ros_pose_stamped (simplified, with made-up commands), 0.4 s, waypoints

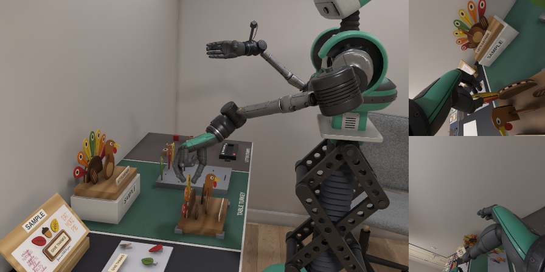R 471 -200 458, 16 99 -1, 99 -16 -5, 96, tips 15 -12 123, 21 106 124, 4 106 125, -13 107 122, -28 104 102. L 437 430 142, -2 47 -88, -97 -22 -9, 14, tips 15 -32 124, 24 -62 125, 6 -61 125, -10 -39 65, -22 -39 59. Base. Camera 202 1407 589, 19 -93 -30, -98 -21 5
right_pose: {position: {x: 0.4706, y: -0.1998, z: 0.4576}, orientation: {x: -0.553, y: -0.448, z: -0.524, w: 0.469}}
right_gripper: {position: 0.0960}
right_thumb: {thumb_x: 0.0149, thumb_y: -0.0120, thumb_z: 0.1231}
right_index: {index_x: 0.0211, index_y: 0.1057, index_z: 0.1242}
right_middle: {middle_x: 0.0039, middle_y: 0.1063, middle_z: 0.1253}
right_ring: {ring_x: -0.0125, ring_y: 0.1067, ring_z: 0.1216}
right_little: {little_x: -0.0281, little_y: 0.1044, little_z: 0.1022}
left_pose: {position: {x: 0.4368, y: 0.4296, z: 0.1417}, orientation: {x: -0.764, y: 0.599, z: 0.158, w: 0.182}}
left_gripper: {position: 0.0142}
left_thumb: {thumb_x: 0.0151, thumb_y: -0.0321, thumb_z: 0.1239}
left_index: {index_x: 0.0237, index_y: -0.0615, index_z: 0.1250}
left_middle: {middle_x: 0.0065, middle_y: -0.0610, middle_z: 0.1250}
left_ring: {ring_x: -0.0098, ring_y: -0.0395, ring_z: 0.0650}
left_little: {little_x: -0.0216, little_y: -0.0389, little_z: 0.0591}
base: {forward: 0.0000, left: 0.0000, turn_left: 0.000}

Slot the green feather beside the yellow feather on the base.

right_pose: {position: {x: 0.4707, y: -0.1999, z: 0.4576}, orientation: {x: -0.553, y: -0.448, z: -0.524, w: 0.469}}
left_pose: {position: {x: 0.4458, y: 0.4063, z: 0.1788}, orientation: {x: -0.757, y: 0.603, z: 0.166, w: 0.186}}
left_gripper: {position: 0.0146}
left_thumb: {thumb_x: 0.0151, thumb_y: -0.0319, thumb_z: 0.1239}
left_index: {index_x: 0.0236, index_y: -0.0616, index_z: 0.1249}
left_middle: {middle_x: 0.0065, middle_y: -0.0609, middle_z: 0.1250}
left_ring: {ring_x: -0.0098, ring_y: -0.0400, ring_z: 0.0653}
left_little: {little_x: -0.0214, little_y: -0.0389, little_z: 0.0594}
base: {forward: -0.0002, left: 0.0000, turn_left: 0.000}
